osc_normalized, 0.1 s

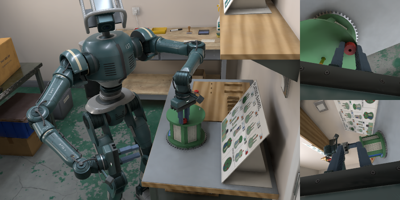R 565 -239 185, 27 96 -1, -1 -1 -100, 30. L 510 65 158, 0 0 -100, -1 -100 0, 25. Base. Camera 1310 -680 905, -71 50 -50, 62 78 -8

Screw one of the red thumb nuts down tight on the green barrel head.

[0.000, 0.000, 0.000, 0.000, 0.000, 0.000, 0.46, 0.000, 0.000, 0.000, 0.000, 0.000, -0.326, 1.00, 0.000, 0.000, 0.000]
